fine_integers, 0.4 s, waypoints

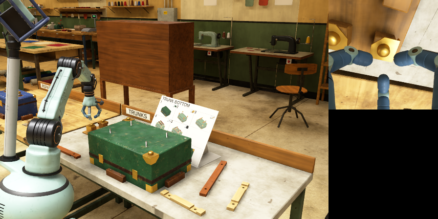R 463 352 94, -1 -1 -100, -97 26 0, 33, tips 0 -25 133, 21 12 133, -21 13 132. Base. Camera -691 -1265 774, 72 63 -31, 66 -75 -1
46268,35214,9445,19106,-24829,11,3317,0,-2468,13274,2122,1233,13275,-2108,1256,13224,0,0,0

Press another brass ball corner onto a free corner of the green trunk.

46392,35408,4588,19111,-24853,15,3334,0,-2499,13235,2157,1207,13299,-2113,1266,13217,-8,25,-3
